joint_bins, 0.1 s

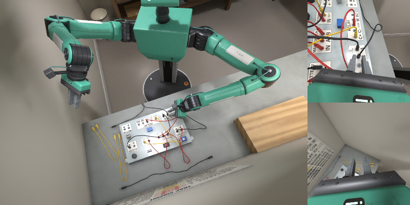R joints 133 37 -101 90 -99 92 70, 674 -253 478, 65 -27 -71, -39 -92 0, 22. L joints 99 56 -112 122 -83 36 -16, 507 122 69, 15 -62 -77, -97 -25 1, 18. Torso joints 554. Base. Camera 828 176 1033, -36 -17 -92, -21 97 -10

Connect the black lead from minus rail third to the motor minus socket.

128 128 128 128 128 128 128 52 131 132 131 129 133 133 124 41 128 128 128 128
